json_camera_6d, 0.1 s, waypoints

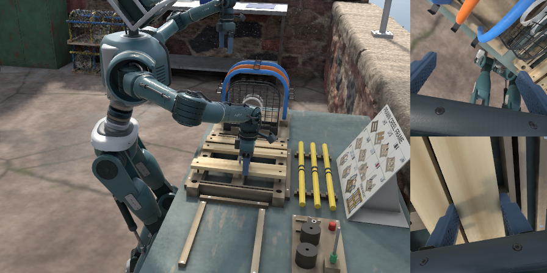R 148 113 1517, -1 90 43, -19 42 -89, 55. L 96 -414 1965, -2 91 42, 28 41 -87, 110. Base. Camera 826, 2 -90 -43
{"right": {"position": [0.148, 0.113, 1.517], "rotation": [0.982, 0.094, -0.162, -0.186, 0.422, -0.887], "gripper": 0.055}, "left": {"position": [0.096, -0.414, 1.965], "rotation": [0.960, -0.102, 0.260, 0.279, 0.411, -0.868], "gripper": 0.110}, "base": [0.000, 0.000, 0.000]}

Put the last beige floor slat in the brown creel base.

{"right": {"position": [0.150, 0.115, 1.521], "rotation": [0.983, 0.096, -0.157, -0.183, 0.420, -0.889], "gripper": 0.045}, "left": {"position": [0.095, -0.414, 1.965], "rotation": [0.963, -0.098, 0.252, 0.270, 0.412, -0.870], "gripper": 0.110}, "base": [0.000, 0.000, -0.001]}
